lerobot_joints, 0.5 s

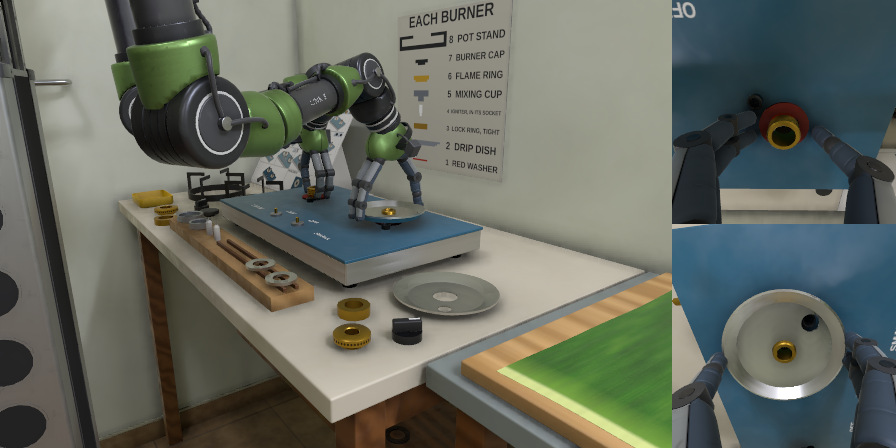R joints -32 3 101 -15 -66 -156, 488 2 909, -1 1 -100, -99 -16 0, 126, tips 0 -72 145, 12 71 146, -12 71 147. L joints -4 -2 104 -41 -105 -91, 441 267 897, 0 0 -100, -9 100 0, 61, tips 0 40 146, 12 -38 147, -12 -38 147. Torso joints 722. Base. Camera 54 -797 1131, 37 89 -27, 92 -39 -3
{"right_j1.pos": -31.8, "right_j2.pos": 2.6, "right_j3.pos": 100.7, "right_j4.pos": -15.1, "right_j5.pos": -66.3, "right_j6.pos": -156.0, "right_grip.pos": 100, "right_thumb_x.pos": 0.0, "right_thumb_y.pos": -71.9, "right_thumb_z.pos": 145.4, "right_index_x.pos": 11.5, "right_index_y.pos": 71.1, "right_index_z.pos": 146.4, "right_middle_x.pos": -11.5, "right_middle_y.pos": 70.8, "right_middle_z.pos": 146.8, "left_j1.pos": -3.8, "left_j2.pos": -2.2, "left_j3.pos": 104.1, "left_j4.pos": -41.0, "left_j5.pos": -104.7, "left_j6.pos": -91.0, "left_grip.pos": 48, "left_thumb_x.pos": 0.0, "left_thumb_y.pos": 39.6, "left_thumb_z.pos": 145.6, "left_index_x.pos": 11.5, "left_index_y.pos": -38.3, "left_index_z.pos": 146.7, "left_middle_x.pos": -11.5, "left_middle_y.pos": -37.9, "left_middle_z.pos": 146.6, "t1.pos": 722.1, "forward.pos": 0.0, "left.pos": 0.0, "turn_left.pos": 0.0}

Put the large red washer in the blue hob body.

{"right_j1.pos": -31.8, "right_j2.pos": 2.3, "right_j3.pos": 99.0, "right_j4.pos": -15.3, "right_j5.pos": -64.3, "right_j6.pos": -155.4, "right_grip.pos": 88, "right_thumb_x.pos": 0.0, "right_thumb_y.pos": -57.3, "right_thumb_z.pos": 149.5, "right_index_x.pos": 11.5, "right_index_y.pos": 57.7, "right_index_z.pos": 150.1, "right_middle_x.pos": -11.5, "right_middle_y.pos": 59.7, "right_middle_z.pos": 149.8, "left_j1.pos": -3.8, "left_j2.pos": -2.2, "left_j3.pos": 104.1, "left_j4.pos": -41.0, "left_j5.pos": -104.7, "left_j6.pos": -91.0, "left_grip.pos": 48, "left_thumb_x.pos": 0.0, "left_thumb_y.pos": 39.9, "left_thumb_z.pos": 145.6, "left_index_x.pos": 11.5, "left_index_y.pos": -39.0, "left_index_z.pos": 146.7, "left_middle_x.pos": -11.5, "left_middle_y.pos": -37.5, "left_middle_z.pos": 146.7, "t1.pos": 722.1, "forward.pos": 0.1, "left.pos": -0.1, "turn_left.pos": 0.0}
